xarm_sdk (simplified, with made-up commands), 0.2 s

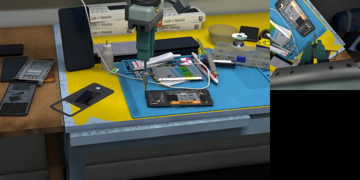R 628 -99 146, 0 0 -100, -55 -83 0, 15. Camera 412 -1023 584, 18 85 -49, 98 -20 1
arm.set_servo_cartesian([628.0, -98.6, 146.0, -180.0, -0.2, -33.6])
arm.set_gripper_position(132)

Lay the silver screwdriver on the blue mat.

arm.set_servo_cartesian([625.4, -88.0, 147.1, -178.3, 1.4, -40.7])
arm.set_gripper_position(70)
